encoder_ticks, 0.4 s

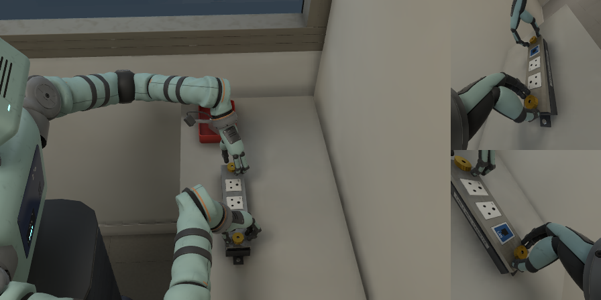R joints 88 36 -78 103 71 -87 104, 526 10 59, 0 -1 -100, 97 24 0, 35, tips 13 15 105, 18 63 105, 4 63 105. L joints 43 53 -20 100 103 -90 4, 530 225 61, 0 1 -100, -53 85 1, 35, tips 13 -16 104, 18 -63 105, 3 -63 105. Torso joints 204. Base. Camera 445 -576 1011, 6 67 -74, 100 -8 1
3044,2462,1161,3220,2856,1056,3228,35,13,15,105,18,63,105,4,63,105,2539,2649,1819,3190,3220,1029,2088,35,13,-16,104,18,-63,105,3,-63,105,204,0,0,2048

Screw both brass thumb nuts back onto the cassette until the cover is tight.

3019,2518,1180,3204,2881,1297,2807,35,13,16,105,18,63,105,4,63,106,2515,2644,1767,3358,2867,950,2788,35,13,-16,104,18,-63,105,3,-63,105,204,0,0,2048
